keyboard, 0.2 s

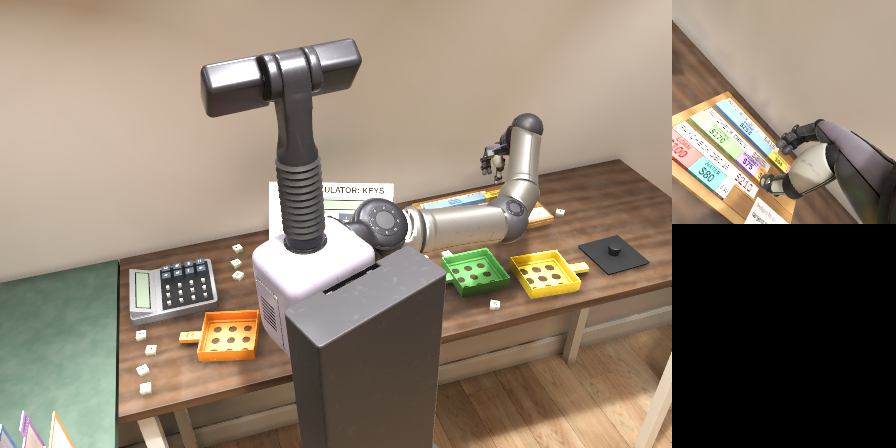R 358 833 1332, -3 100 -1, -26 0 97, 38, tips 12 14 104, 20 64 105, 6 64 105, -9 34 55. Base. Camera 995, -3 59 81, 100 5 0

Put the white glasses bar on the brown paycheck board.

esc
